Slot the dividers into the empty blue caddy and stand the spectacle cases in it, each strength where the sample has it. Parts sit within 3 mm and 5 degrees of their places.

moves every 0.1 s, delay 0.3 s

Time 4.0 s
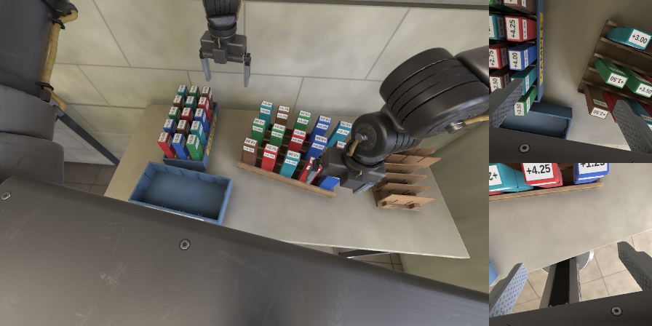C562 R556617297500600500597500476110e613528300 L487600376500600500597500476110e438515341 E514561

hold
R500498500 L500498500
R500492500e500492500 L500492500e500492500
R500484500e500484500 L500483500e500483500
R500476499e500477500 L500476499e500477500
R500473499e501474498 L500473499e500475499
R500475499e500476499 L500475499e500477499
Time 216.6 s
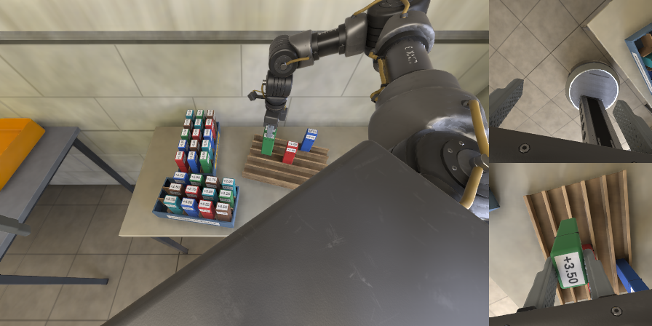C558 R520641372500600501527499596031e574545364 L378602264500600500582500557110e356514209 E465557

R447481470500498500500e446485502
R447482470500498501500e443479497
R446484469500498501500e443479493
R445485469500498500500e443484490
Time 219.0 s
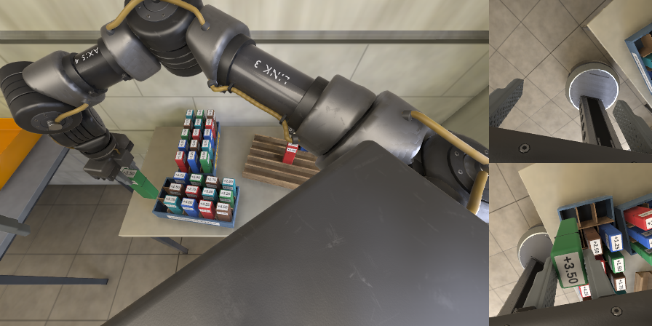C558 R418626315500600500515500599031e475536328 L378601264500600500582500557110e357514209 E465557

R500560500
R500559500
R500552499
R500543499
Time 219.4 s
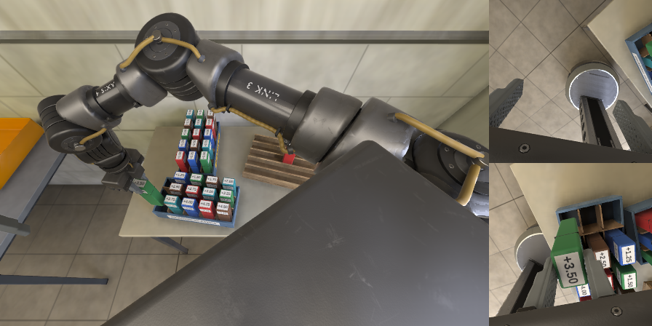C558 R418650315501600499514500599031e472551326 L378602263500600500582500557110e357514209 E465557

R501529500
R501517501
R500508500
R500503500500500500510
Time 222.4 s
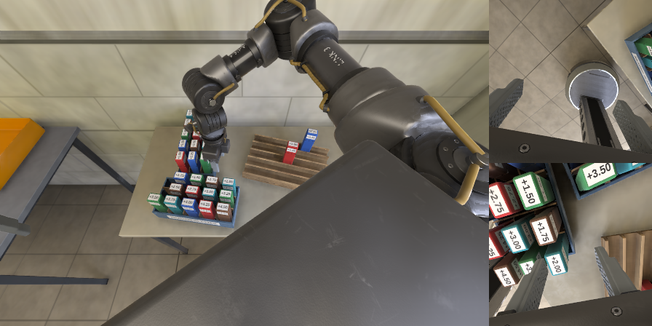C558 R483646344500600500520500598058e531547365 L378601263500600500582500557110e357514209 E465557

R557501526e564499499
R557501526500502500500e561499494
R557503526
R556504525500502500500
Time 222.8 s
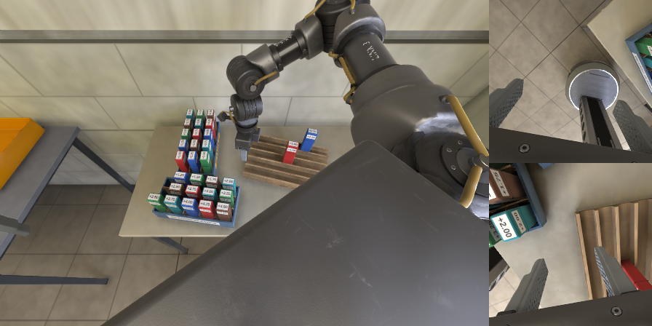C558 R507645355500600500523500597058e559546367 L378601264500600500582500557110e357514209 E465557

R556506525
R556508525500502499500e552513481
R552511523e542511482
R547514521
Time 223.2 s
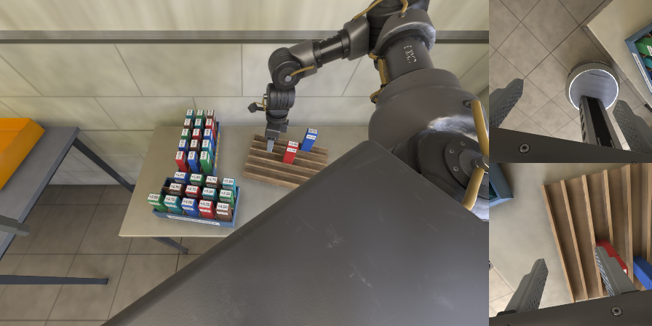C558 R532647366499600499525501597058e584547361 L378601264500600500582500557110e357514209 E465557

R532514515501500500500
R518514508
R507509504
hold
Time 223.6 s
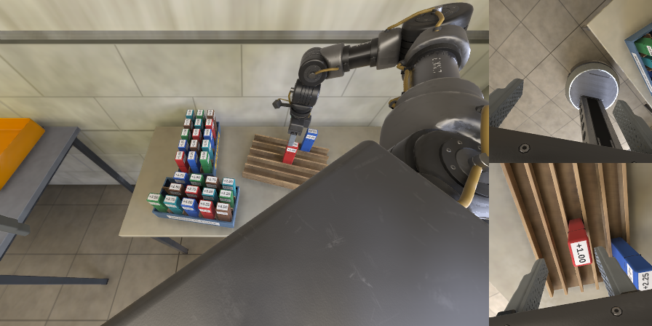C558 R550653374500600499527501596058e598552354 L378601264500600500582500557110e356514209 E465557

hold
hold
R499507499500501500500
R499515498500501500485
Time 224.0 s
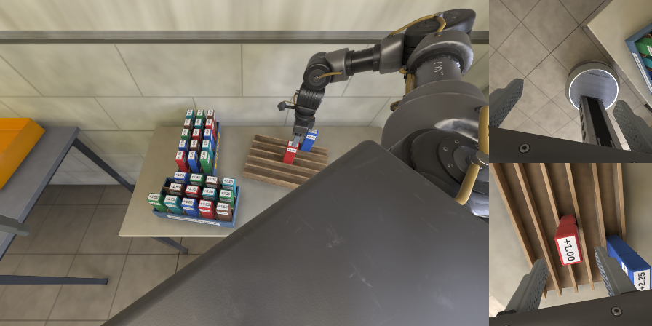C558 R553655375500600500526500596058e600553354 L378602264500600500582500557110e357514209 E465557

R499521498
R500523499e495515502
R500520500e497513501
R500514500e497509501
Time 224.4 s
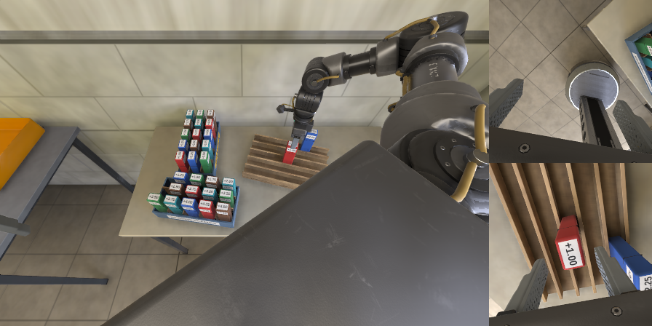C558 R552662375500600500527500596058e598555355 L378601264500600500582500557110e357514209 E465557

R500507500
hold
hold
R500499500500500500484
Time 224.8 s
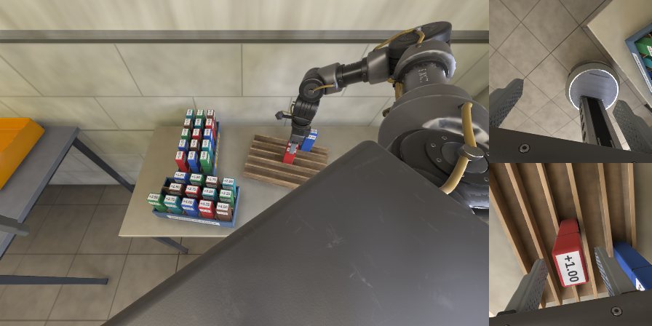C558 R552667375500600500527500596050e596559355 L378601264500600500582500557110e357514209 E465557

hold
R500500500
hold
R500500500500500500493
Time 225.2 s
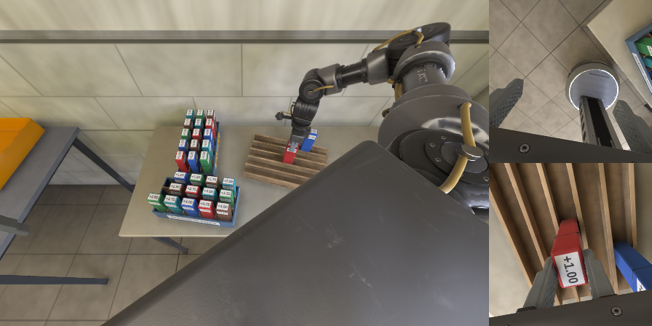C558 R552667375500600500527500596031e596559355 L378601264500600500582500557110e357514209 E465557

R500500500500500500504
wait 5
R500488500
R500476500
R498466499
R493462497
R477463493
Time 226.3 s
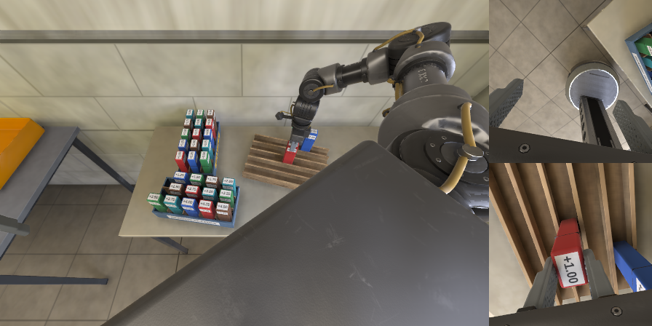C558 R552662375500600500527500596031e598557354 L378601263500600500582500557110e357514209 E465557

R461466490
R448470487500499499500e461484519
R442474485500498499500e453482521
R440476484500498500500
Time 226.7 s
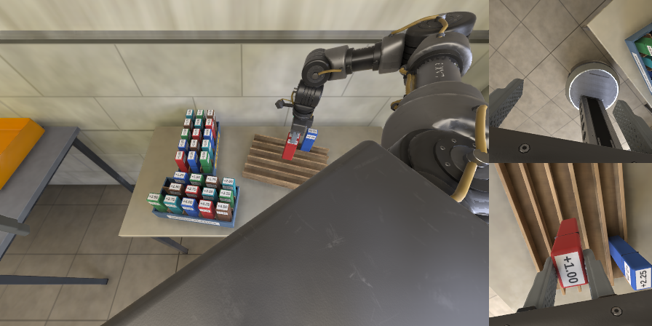C558 R545648373499600500527500596031e595552356 L378601264500600500582500557110e356514209 E465557

R440478483499498500500e446482516
R441480483499498500500e441477512
R440480483500498500500e439479508
R439482483500498501500e441482503
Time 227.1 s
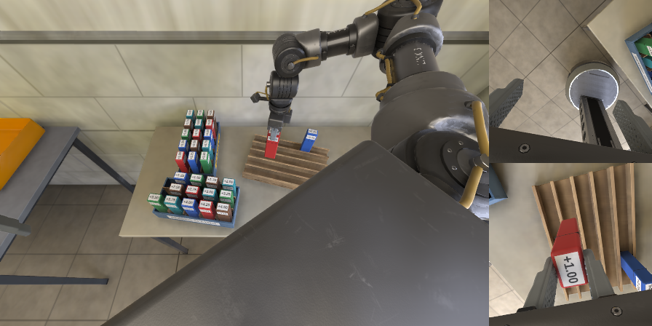C558 R522638367500600500525500597031e574545364 L378602264500600500582500557110e357515209 E465557

R438483483500498501500e439479498
R439484484500498500500e437480493
R439485484500498500500e440486490
R439487483500498501500e443492487
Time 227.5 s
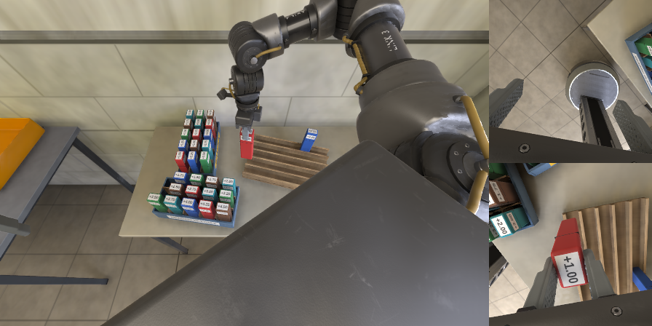C558 R496629360500600500522500597031e547535366 L378602264500600500582500557110e357514209 E465557

R438487483500498501500e443493483
R438488483500497501500
R438490483
R438492483501498500500
